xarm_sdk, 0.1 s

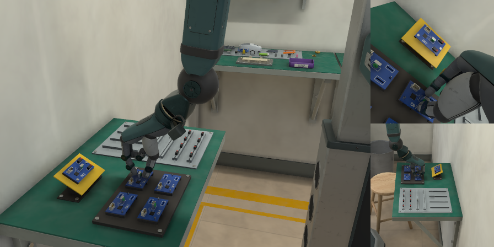R 34 -507 29, 0 -4 -100, -8 -100 4, 4, tips 15 33 124, 15 61 125, 7 43 74. Base. Camera 628 -253 427, -88 -23 -41, -25 97 0
arm.set_servo_cartesian([34.3, -506.7, 28.8, 177.6, 0.1, -4.5])
arm.set_gripper_position(32)
arm.move_thumb(14.9, 33.2, 124.4)
arm.move_index(15.5, 60.6, 125.5)
arm.move_middle(6.7, 43.1, 74.0)
base.move(0.0, 0.0, 0.0)

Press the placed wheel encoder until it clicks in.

arm.set_servo_cartesian([33.9, -506.3, 34.9, 177.9, 0.2, -4.6])
arm.set_gripper_position(33)
arm.move_thumb(15.0, 32.6, 124.5)
arm.move_index(15.1, 60.6, 125.5)
arm.move_middle(6.6, 43.1, 73.4)
